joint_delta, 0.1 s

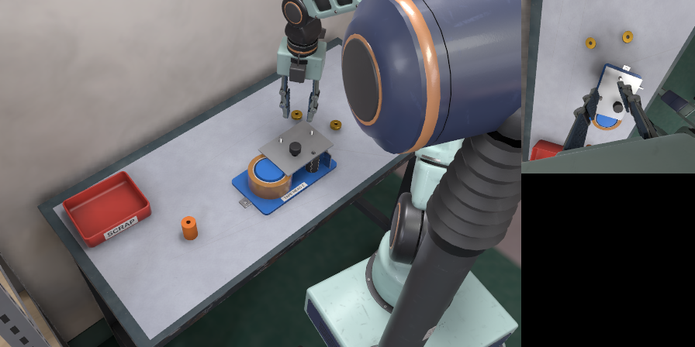R joints 42 38 46 102 -34 54 -120, 518 -74 139, 1 -2 -100, -67 -74 1, 44. Torso joints 354. Base. Camera -235 428 997, 56 -30 -77, -47 -88 0

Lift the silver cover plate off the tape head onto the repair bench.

R513444516595524454546500 B500500500
